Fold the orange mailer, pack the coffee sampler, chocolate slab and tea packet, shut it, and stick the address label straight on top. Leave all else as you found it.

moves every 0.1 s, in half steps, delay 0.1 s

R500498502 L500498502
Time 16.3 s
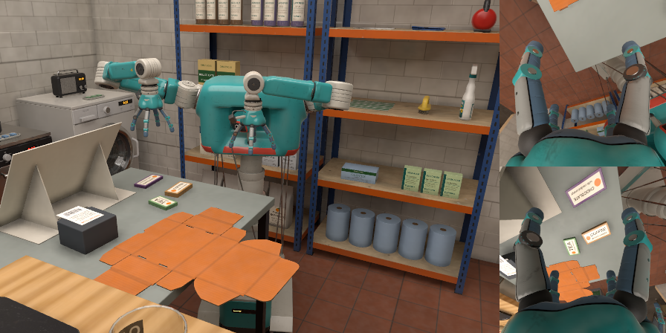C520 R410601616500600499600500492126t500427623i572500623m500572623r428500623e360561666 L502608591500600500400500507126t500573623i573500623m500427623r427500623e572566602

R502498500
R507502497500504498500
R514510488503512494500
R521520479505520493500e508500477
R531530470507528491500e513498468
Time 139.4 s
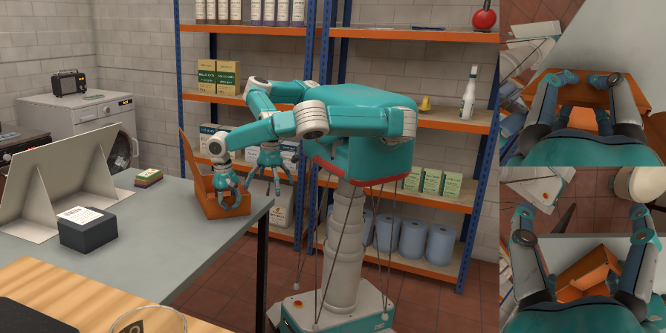C520 R515635570499600501405500469126t500420619i579500619m500579619r421500619e506570641 L484650559514599504456510411011t500516622i516500622m500491619r491500620e543573540

R502498500 Li470499478m499521485r524499481
R502500500 Li470499478m499521485r524499481
R496512501 Li470499478m499521485r524499481
R490526500498500498500 Li470499478m499521485r524499481
R492532501 Li470499478m499521485r524499481
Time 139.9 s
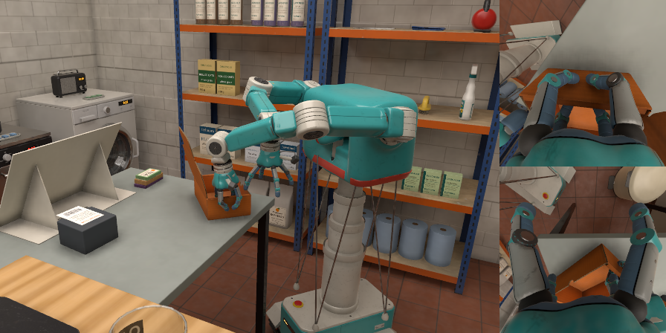C520 R515636570499600501405500469126t500420619i579500619m500579619r421500619e506571640 L484650559514599504456510411011t500516622i516500622m500491619r491500620e543573540

R498528502 Li470499478m499521485r524499481
R502526502 Lt500480488i468499476m499523483r526499479
R500532502 Lt500477485i465499472m499526479r529499475
R497530504m500496503 Lt500475482i462499467m499529475r531499470
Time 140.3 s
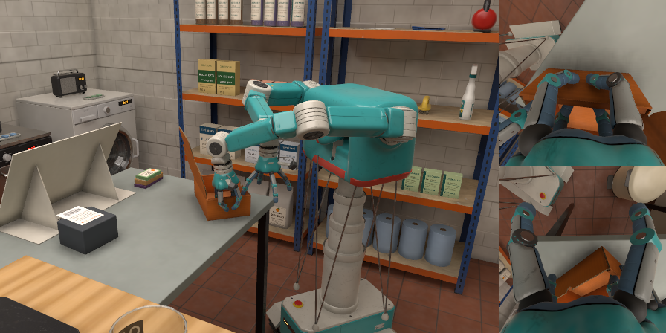C520 R514641570498600499405498469126t500420619i579500619m500583617r421500619e505574641 L484650558513599504456510411011t500516622i516500622m500491620r491500620e543573540

Rm500492505 Lt500474481i461499465m499530473r532499468
Rm500488508 Li462499466m499530474r532499469
Rm500484509 Li462499466m499530474r532499469
R500514502m500482510 Lt500476484i464499469m499527477r530499473
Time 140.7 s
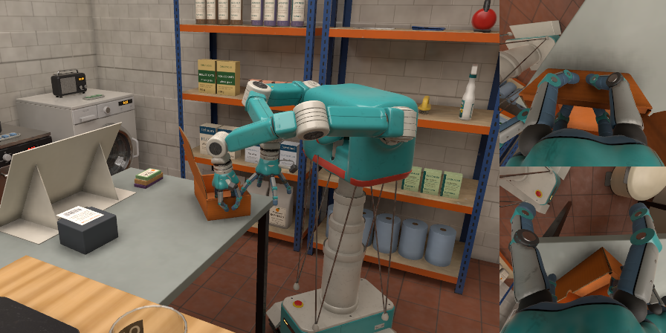C520 R513643570496600498405495469126t500420619i579500619m500590613r421500619e505574641 L484650558513599504456510411011t500515622i516500622m500491620r491500620e543573540

R500518502m500479511 Lt500482489i470498478m499521485r524498482
R499524504m500478512 Lt500488493i477498485m499514491r517498488
R499530506m500475512 Lt500491495i481498489m499509495r512498492
R497534508m500473513 Lt500493497i484498492m499506497r509498495
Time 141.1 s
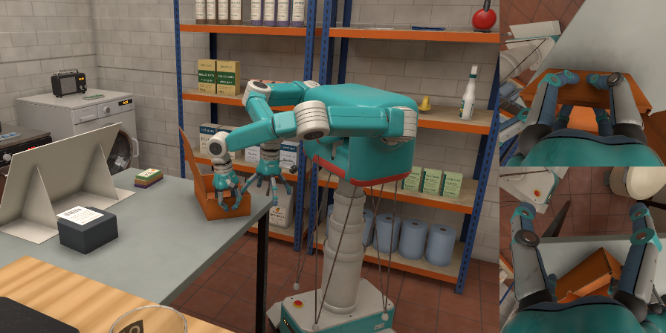C520 R514643570494600497405494469126t500420619i579500619m500591613r421500619e505574641 L484650558513599504456510411011t500516622i516500622m500491620r491500620e543573540

R497536508m500470514 Lt500494498i487498493m499504498r507498496
R497538508m500467514 Lt500496499i489498495m498502499r506498497
R499532506m500471511 Lt500497499i490498495m498501499r505498497
R503510505m500487504 Lt500498499i491498496m498501499r504498497
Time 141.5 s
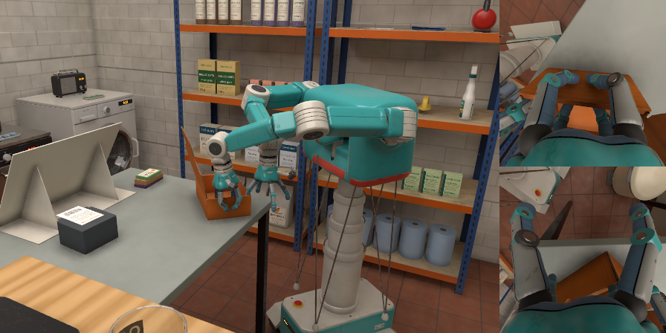C520 R512649571497600499405497469126t500420619i579500619m500567624r421500619e504577641 L484650558514599504456510411013t500516622i516500622m500490621r490500621e543573540

R507504505m500495502 Lt500499499i492498496m498502499r504498498
Rm500501500 Li492498496m498502499r503498498
Rm500504499 Li493498497m498502499r503498499
Rm500506498 Lt500499500i493498497m498501499r503498499
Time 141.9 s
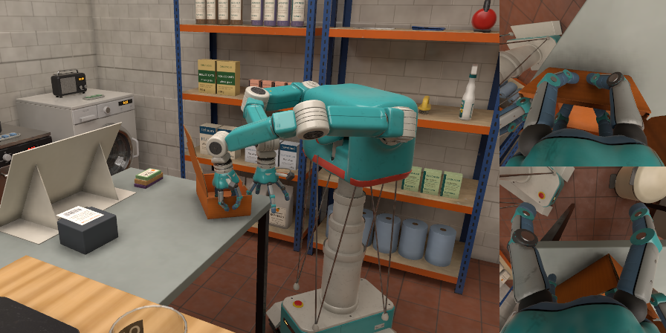C520 R512650571500600500405500469126t500420619i579500619m500564625r421500619e504579641 L484650559514599504456510411014t500517622i517500622m500489621r490500621e543573540

Rm500508497 Li494498497m498501499r503498498
R504498501m500508497 Lt500499500i494498497m498501499r503498498
Rm500508497 Li494498497m498501499r503498498
Rm500506497 Li494498498m498501500r503498499
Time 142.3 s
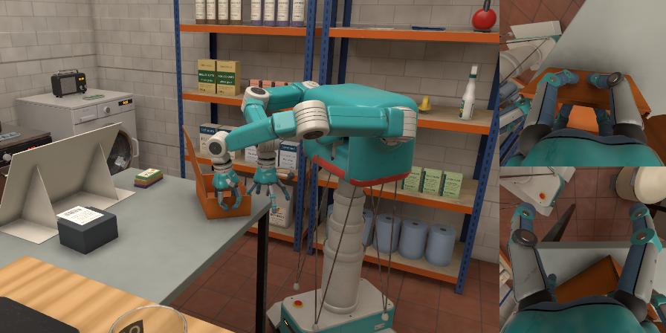C520 R513650571500600500405500469126t500420619i579500619m500574622r421500619e504580641 L484650559514599504456510411014t500517623i517500622m500489620r489500621e543573540

R502494500m500505498 Li494498498m498501500r503498499
R505474505500504500500m500503498 Li495498498m498502499r504498498
R509452507500506500500m500502499 Li495498498m498502499r504498498
R507442505e497462508 Lt500499500i496498499m498501500r504498498
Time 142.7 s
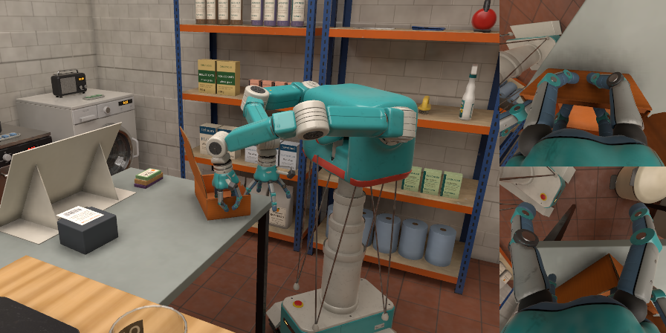C520 R514647572501600500404501470126t500420619i579500619m500580619r421500619e504579642 L484650559514599504456510411015t500517623i516500622m500489621r489500621e543573540

R500446498500502502500m500499500e504462503 Li497498499m498500500r503498498
R500464488 Li497498499m498500500r503498498
R501486478 Li497498499m498500500r503498499
R503510482 Li497498499m498501500r503498499
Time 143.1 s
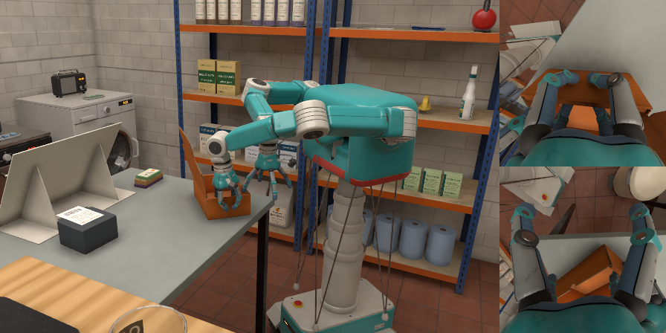C520 R514638571500600500404500472126t500420619i579500619m500579619r421500619e505572642 L484650559514599504456510411015t500517623i517500623m500488621r489500621e543573540

R501522492 Lt500500499i497498498m498501499r503498498
R502528500 Li497498499m498501499r503498498
R502532502m500499501 Li497498499m498501499r503498498
R498530502m500497503 Lt500498500i497498499m498501500r503498499
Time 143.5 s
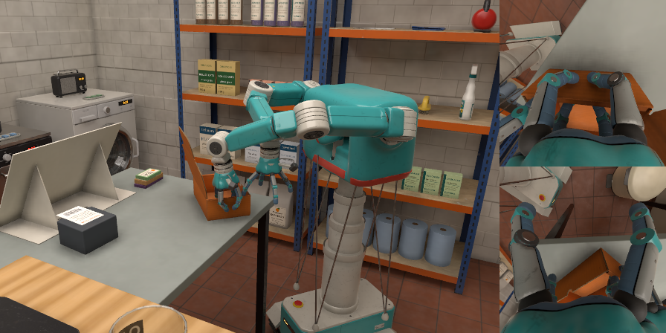C520 R514641569498600499404498472126t500420619i579500619m500584616r421500619e506574639 L484650559513599504456510411016t500518623i517500623m500488621r489500621e543573540

Rm500493505 Lt500498499i496498498m498501499r504498498
Rm500488507 Lt500497499i496498498m498502499r505498498
Rm500484510 Lt500499500i497498499m498501500r503498499
R499516504m500482510 Lt500499500i497498499m498501500r503498499
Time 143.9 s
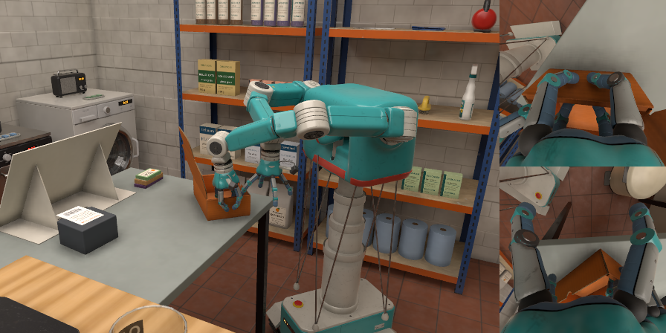C520 R514643568495600498404495472126t500420619i579500619m500590613r421500619e507574639 L484650559514599504456510411016t500518623i516500623m500488621r489500621e543573540

R499520504m500480511 Lt500498499i496498498m498502499r504498497
R499526506m500478512 Li496498498m498503499r505498497
R499530506m500476512 Li496498498m498502499r505498498
R499534508m500473513 Li496498498m498502499r505498498
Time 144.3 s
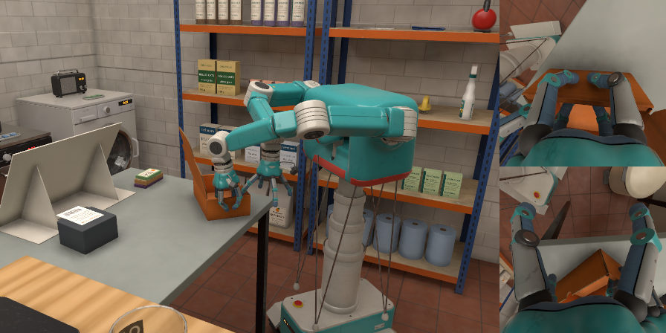C520 R514643568494600497404493472126t500420619i579500619m500591612r421500619e507574639 L484650559513599504456510411015t500518623i516500623m500489621r489500621e543573540

R499538508m500470514 Li496498499m498502499r505498498
R497540508m500467515 Li496498498m498502498r505498497
R497544510m500464516 Li497498498m497502498r505498497
R497546510m500460517 Li497498498m497502499r505498497
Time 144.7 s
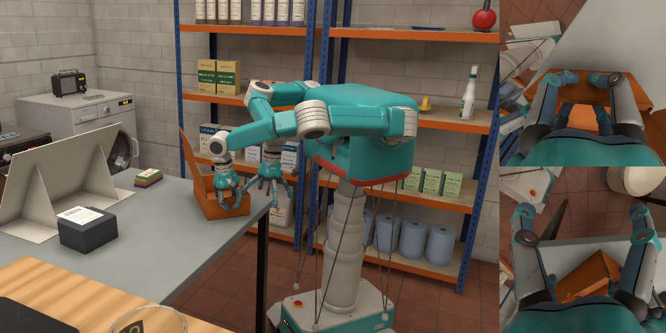C520 R514645568491599496405490472126t500420619i579500619m500593611r421500619e506574639 L484650559513599504456510411015t500518623i516500623m500489620r489500621e543573540

Rm500457518 Li497498498m498502499r505498497
Rm500453519 Li496498499m498502500r505498498
Rm500450519 Li496498499m498502499r505498498
Rm500448519 Li496498499m498502499r505498498
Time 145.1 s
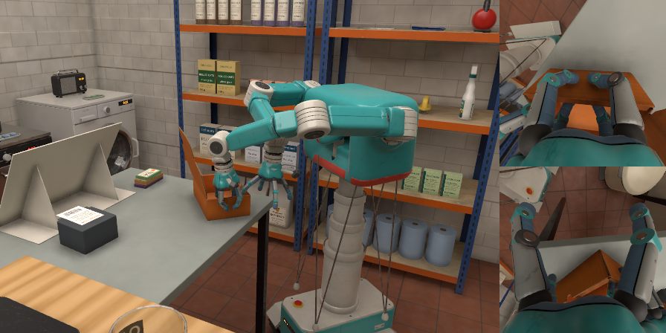C520 R514645568489599495405488472126t500420619i579500619m500593610r421500619e506574640 L484650559513599504456510411015t500518623i516500623m500489620r490500621e543573540

Rm500447519 L498500500i496498498m498502499r505498497
Rm500447518 Li497498498m498502499r505498497
Rm500446518 Li497498498m498502499r505498497
Rm500446517 Li497498498m498502499r504498497
Rm500445517 Li496498499m498502499r504498498
Li496498499m498502499r504498498
Li496498499m498502499r505498498
Li497498499m498502499r505498498
Li497498498m498502499r505498497
Li497498498m498502499r505498497
Li497498498m498502499r505498497
Li497498499m498502499r504498498
Li497498499m498502499r504498498
Li497498499m498502499r504498498
Li496498499m498502499r504498498
Li496498499m498502499r504498498
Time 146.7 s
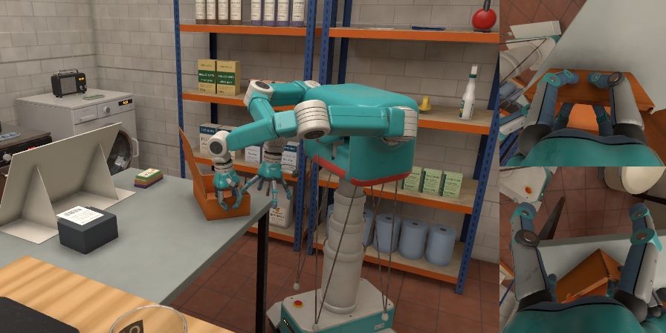C520 R513645568488599495405487472126t500420619i579500619m500591611r421500619e506574640 L484650559513599504456510411015t500518623i517500623m500489620r490500621e543573540

Li497498499m498502499r504498498
Li497498499m498502499r504498498
Li497498499m498502499r505498498
Li497498499m498502499r505498498
Li497498498m498502499r505498497
Li497498498m498502499r505498497
Li497498498m498502499r504498497
Li497498499m498502499r504498498
Li497498499m498502499r504498498
Li497498499m498502499r504498498
Li497498499m498502499r505498498
Li497498499m498502499r505498498
Li497498499m498502499r505498498
Li497498499m498502499r504498498
Li497498499m498502499r504498498
Li497498499m498502499r504498498
Li497498499m498502499r504498498
Li497498499m498502499r505498498
Li497498499m498502499r505498498
Li497498498m498502499r505498497
Li497498499m498502499r505498497
Li497498499m498502499r504498497
Li497498499m498502499r504498498
Li497498499m498502499r504498498
Li497498499m498502499r504498498
Li497498499m498502499r505498498
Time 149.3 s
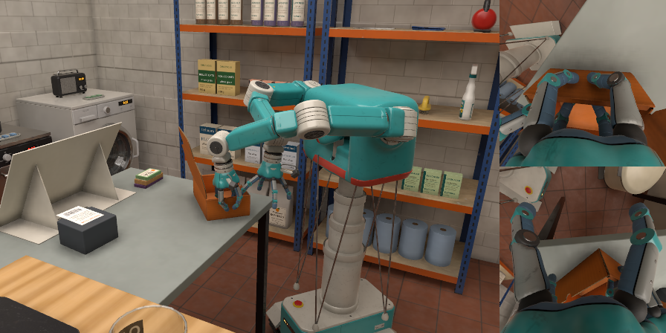C520 R513645568488599495405487472126t500420619i579500619m500591611r421500619e506574640 L484650559513599504456510411015t500518623i517500623m500489620r490500621e543573540

Li497498499m498502499r505498498
Li497498499m498502499r505498498
Li497498498m498502499r505498497
Li497498498m498502499r505498497
Li497498499m498502499r504498497
Li497498499m498502499r504498498
Li497498499m498502499r504498498
Li497498499m498502499r504498498
Li497498499m498502499r505498498
Li497498499m498502499r505498498
Li497498499m498502499r505498498
Li497498499m498502499r505498498
Li497498499m498502499r504498497
Li497498499m498502499r504498497
Li497498498m498502499r504498497
Li497498499m498502499r504498498
Li497498499m498502499r504498498
Li497498499m498502499r504498498
Li497498499m498502499r504498498
Li497498499m498502499r504498498
Li497498499m498502499r504498498
Li497498499m498502499r504498498
Li497498499m498502499r504498498
Li497498499m498502499r504498498
Li497498499m498502499r504498498
Li497498499m498502499r504498498
Li497498499m498502499r504498498
Li497498498m498502499r504498498
Li497498498m498502499r504498498
Li497498499m498502499r504498498
Li497498499m498502499r504498498
Li497498499m498502499r504498498
R500526510 Lt500491496i488497494m497509495r511498494
R500488510 Lt499481489i474497483m497521485r523497484
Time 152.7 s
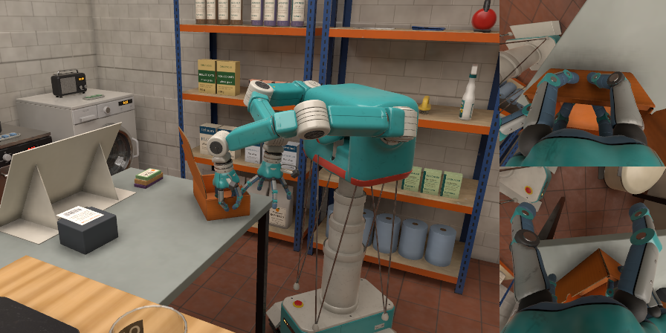C520 R513645568488599495405487472126t500420619i579500619m500591612r421500619e506574640 L484650559513599504456510411015t500518623i516500622m500489620r489500621e543573540

R502456510t500506503i495500503m500482509r505500503 Lt499473480i463498469m498531471r533498469
R506442511t500511504i489500504m500492504r510500504e495482509 Lt499476483i465498472m498530474r531498472e500500498
R498442526502500484500t500510504i489500504m500499501r510500504e480474525 Lt500485491i477498485m498520486r521498485
R482456564494498489500t500507502i491500502m500491500r509500502e447468571 Lt500498499i496500498m500504498r504500498
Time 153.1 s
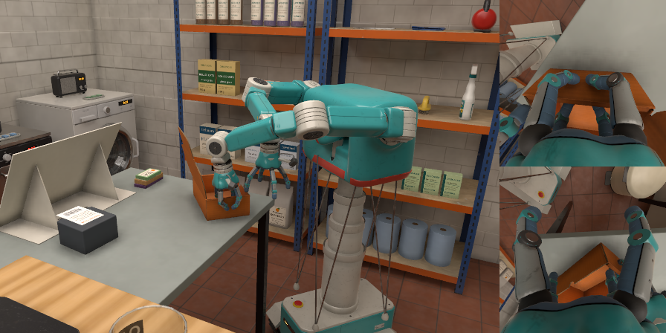C520 R513635570497600499404497471126t500428622i573500622m500571623r427500622e505571641 L484650559514599505456510411011t500515621i515500622m500490620r491500620e543573540

R473476597489496490500t500504501i487500501m500487501r513500501 Lt500502500i501500500m500499500r499500500
R467484610487496490500t500505500i488500500m500489500r512500500 Lt500503500i503500500m500497500r497500500
R462486606485496492500t500509500i489500500m500490500r511500500 Lt500503500i504500500m500496500r496500500
R451486598483496493500t500509500i496500500m500496500r504500500 Lt500506501i506500500m500492501r490500501
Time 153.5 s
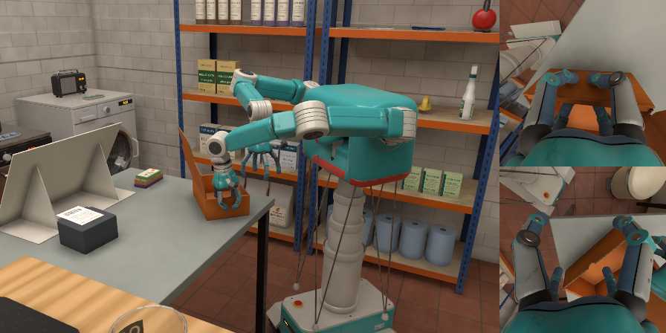C520 R507630590503599490405500469110t500435624i559500623m500558624r441500623e493565662 L484650559514599504456510411017t500518622i518500622m500488620r488500620e543573540

R438486592483498493500t500508500i495500500m500496500r505500500 Lt500516501i516500501m500479502r478500502
R427486584481500493500t500507500i496500500m500497500r504500500e479512626 Lt500523501i523500501m500472503r472500502
R421486579481500493500t500502500i489500500m500490500r511500500e490514620 L502488500t500521501i523500501m500474502r474500502
R420484575481500493500t500498500i499500500m500500499r501500500e501514615 L506462503t500513500m500483501
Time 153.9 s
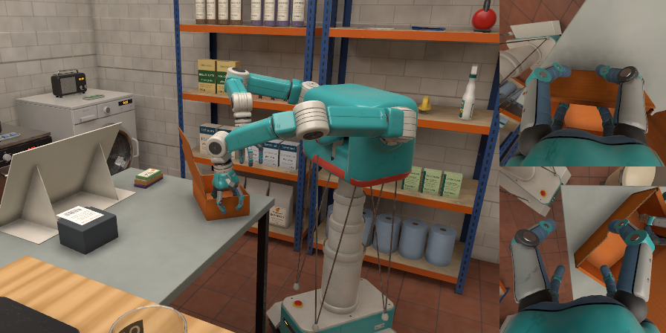C520 R493627609508597476405500468094t500446624i553500623m500553624r447500623e485567690 L484650559514599504456510411057t500537623i535500623m500466623r466500623e543573540

R420484575481500493500t500502500i501500500m500501500r499500500e508518606 L507438505m500491500
R418484575481500493500t500510499i488500499m500488499r512500499e514520597 L507428507500500502500
R421484571481500493500t500502499i501500500m500501500r499500500e516520581 L497434518499498506500t500501500
R428490562483502493500t500500499e515516561 L480464541497498510500
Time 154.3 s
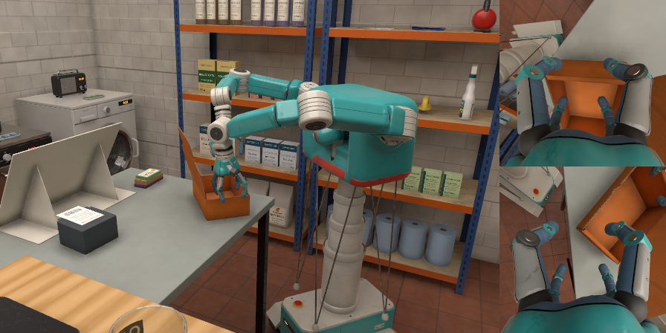C520 R474624627513591460405500468081t500451623i545500623m500545623r455500623e488572717 L484636561512599504456509411079t500546623i546500623m500454623r454500624e545564539

R432494548484502496500 L461488557494500513500
R432498532486506496500 L457502560494500515500
R435504518488510496500 L467518548496500514500
R435510504488512498500 L482542528499500508500
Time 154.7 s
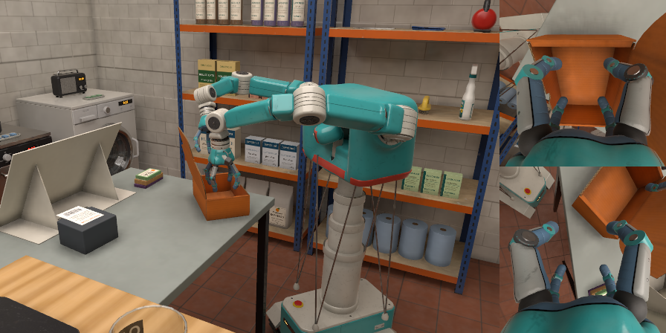C520 R461623635515586451404500471090t500448623i551500623m500551623r449500623e489574723 L476635571503600501456502410079t500547623i546500623m500454623r454500623e542564547

R430514496488514498500 L492564511
R421520488488518498500 L497582504500500502500
R413522487486522498500 L502580500
R409522486486522498500 L504558501
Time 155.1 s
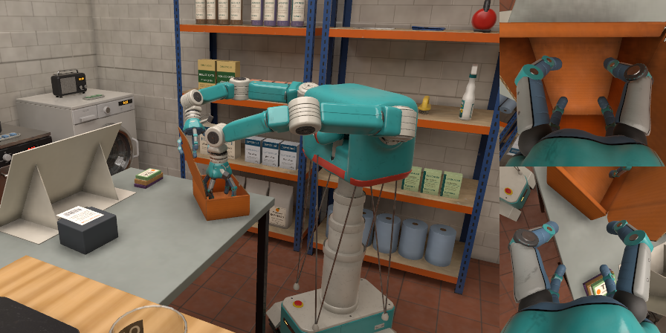C520 R444627633510581442402500482090t500448623i551500623m500551623r449500623e488580719 L474651574500600500456500410079t500547623i546500623m500454623r454500623e539572551

R423518488488518498500 L502536500
R458508494494510501500 L500526500
R488500498498504502500 L502522500
L504522499
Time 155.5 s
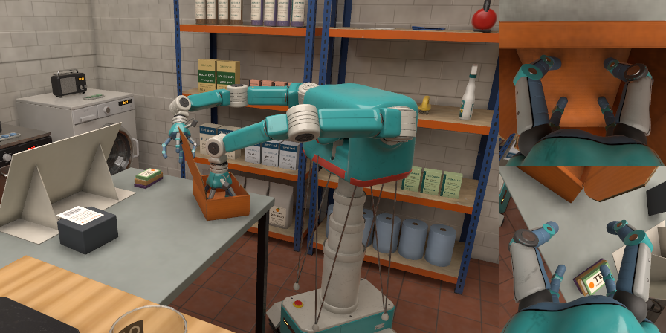C520 R431630632505577436400500493090t500448623i551500623m500551623r449500623e485587711 L474657574500600500456500410079t500547623i547500622m500454623r454500623e539579552

Lr498500500
Li499500501
Lm500499501
hold
hold
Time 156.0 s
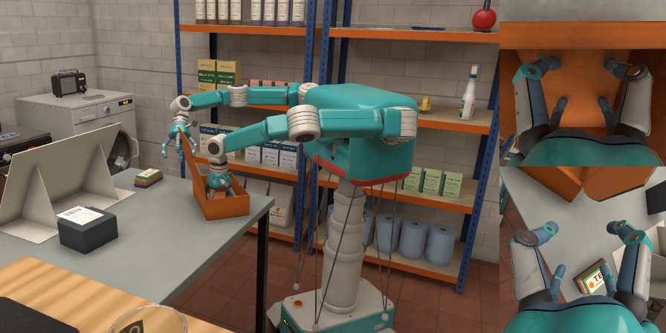C520 R431630632504577436400500493090t500448623i551500623m500551623r449500623e485587711 L474657574500600500456500410079t500547623i547500622m500454623r454500623e539579552

R500496500 Li499500502
R502496500 Lr497500501
Li498500502
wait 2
R505498482e501492494
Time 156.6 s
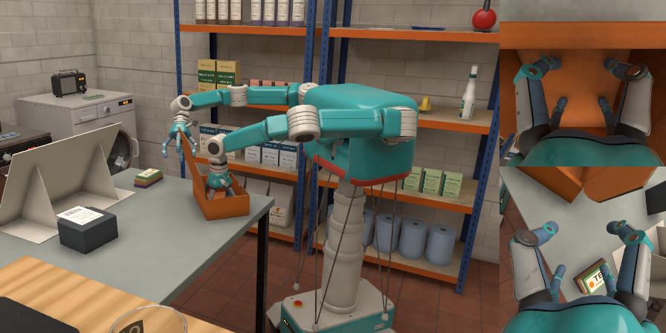C520 R432630632504577436400500493090t500448623i551500623m500551623r449500623e485586711 L474657574500600500456500410079t500547623i547500623m500454623r454500623e539579552

R513498466
R516498458 Lm500498501r496500501
R519498465500502500500
R543492484500504500500
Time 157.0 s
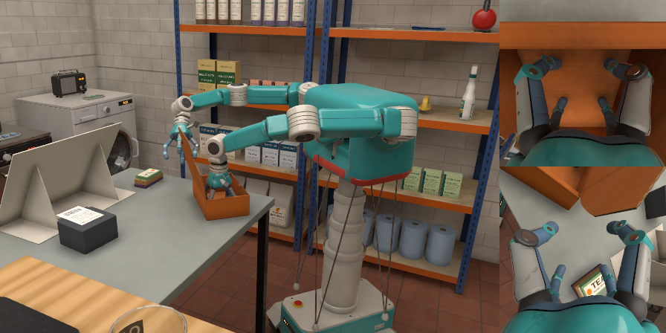C520 R434630626504577436400500493090t500448623i551500623m500551623r448500623e485585709 L474657574500600500456500410080t500547623i547500623m500453623r454500623e539579553

R568488504500506500500
R576494518500510498500
R570502517500512498500e518472557 Lm500501500
R565508510500516500500
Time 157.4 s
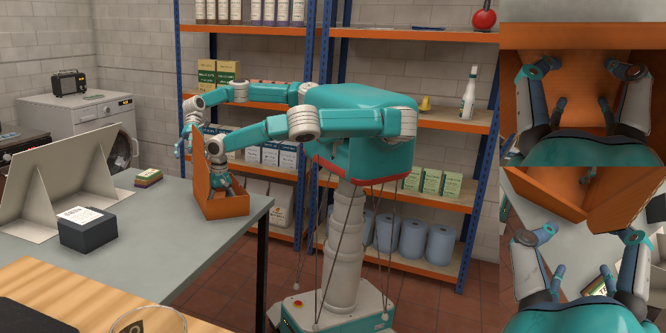C520 R446629625501577436400500498090t500448623i551500623m500551623r448500623e487582718 L474657574500600500456500410081t500547623i547500623m500452623r454500623e539579552

R567510500500520500500
R566510490500524498500 Lr496500500
R560506475500526498500
R549498459500526500500 Lm500502500
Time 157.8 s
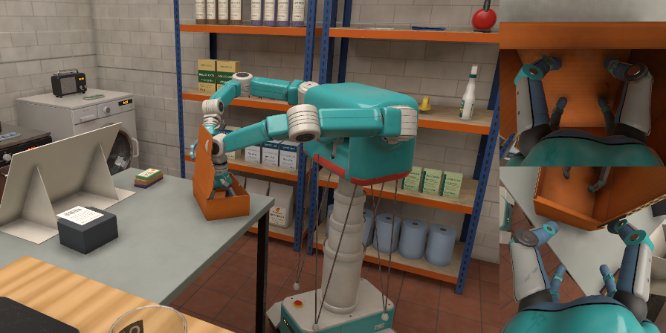C520 R461631625489577437401500516090t500448623i552500623m500551623r448500623e490574725 L474657574500600500456500410081t500547623i547500623m500452623r454500623e539579553

R532490448500526500500 Lr495500501
R510482435500530498500
R489480426502536498500
R469484423502536500500i502500500e481500410 Lm500503500
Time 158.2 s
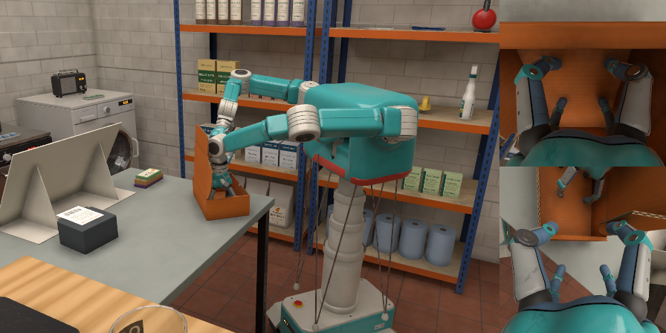C520 R466629615478576439406500534090t500448623i550500623m500551623r448500623e488573717 L474657574500600500456500410081t500547623i547500623m500452623r454500623e539579553

R457494425500534500500i503500499e487500413
R448508431500532500500
R444514441500528500500
R463510466500516500500i504500500
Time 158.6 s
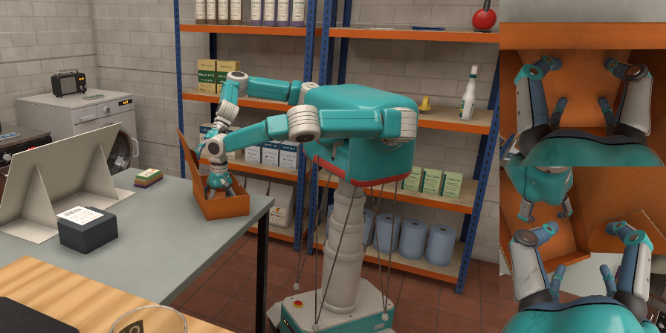C520 R458628600464577447418500557090t500449623i550500623m500551623r448500623e484573699 L474657574500600500456500410080t500547623i546500623m500453623r453500623e539579552

R489504492i505500500
R521496519500494500500
R545492537500488500500 Lm500502501
R558488547500486500500e504484555
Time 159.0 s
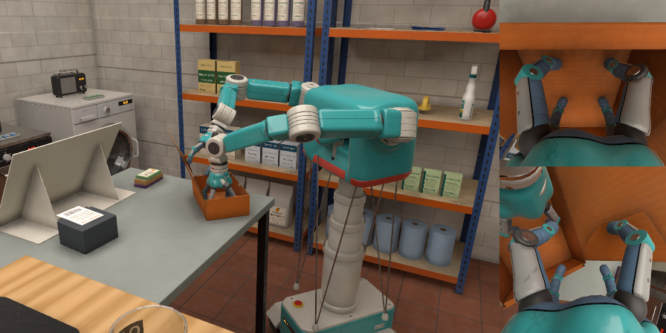C520 R455629597461577449421500561090t500449623i552500623m500551623r448500623e484575695 L474657574500600500456500410080t500547623i546500623m500453623r453500623e539579552

R563488550500488498500e507478560
R573488553500492498500i501500501 L502524500i500500501
R575490554505496497500t500504501i496500501m500496500r504500500 Lr495500500
R547494537518496491500t500505501i494500501m500495500
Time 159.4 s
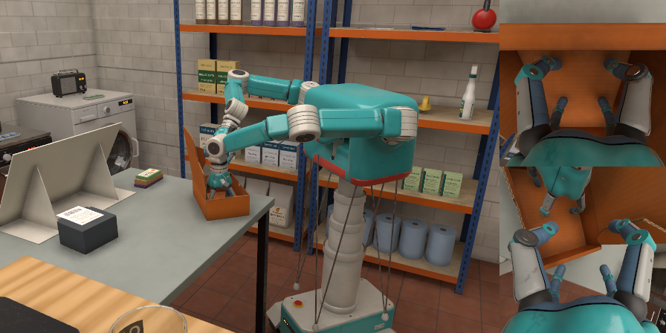C520 R470626608465576446416500554090t500449623i554500623m500551623r448500623e485571708 L474657574500600500456500410080t500547623i546500623m500454623r453500623e539579552

R515502518533494483500t500504500i495500500r504500500
R501506506542494478500i496500500
R501506506542492478500i495500500m500494500r506500500
R501506506542492478500t500511499i480500498m500479497r521500497 Lm500501500
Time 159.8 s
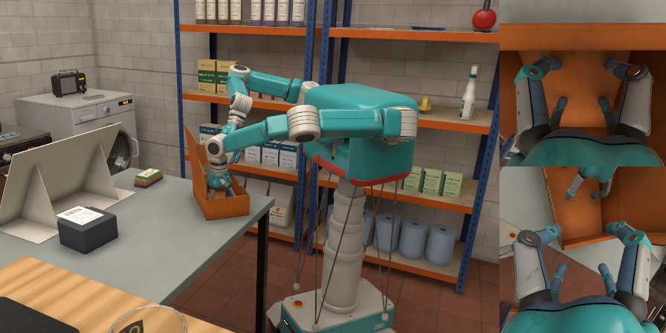C520 R476627614476589461414499551081t500453623i549500623m500547623r452500623e486566705 L474657574501600501456501410080t500547623i546500623m500454623r453500623e539579552

R499506506542492476500t500500501i499500500m500501500r500500499
R501506506542492476500t500497500r494500500
R501508506537494479500
R499504504524496487500 Li500500502
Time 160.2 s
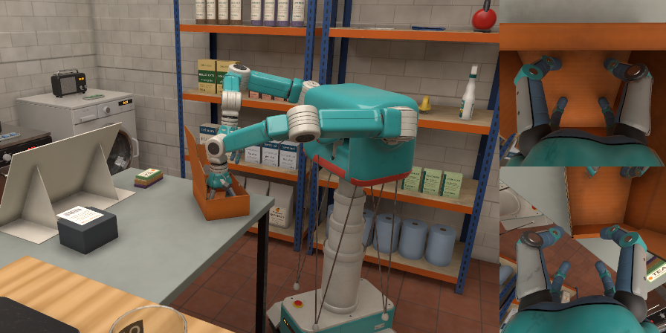C520 R478628616494599490411500546073t500455623i543500623m500542623r458500623e485565693 L474657574500600500456500410080t500547623i546500623m500454623r453500623e539579553

hold
Li501500502r496500501
R498500500
hold
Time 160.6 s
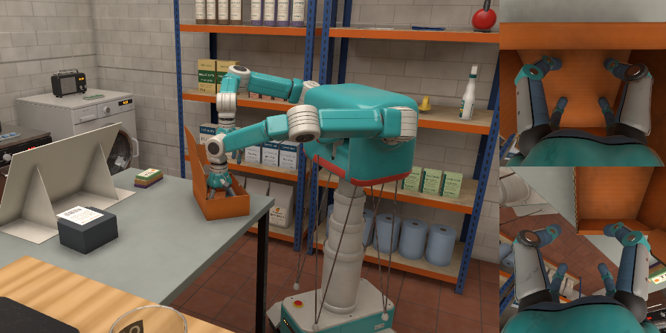C520 R478629617500600500410500544080t500453623i546500623m500547623r454500623e486565688 L474657574500600500456500410080t500547623i546500623m500454623r453500623e539579553

hold
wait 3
L502478500
L502434498
R500498500 L500396498i500500499m500499500r500500501
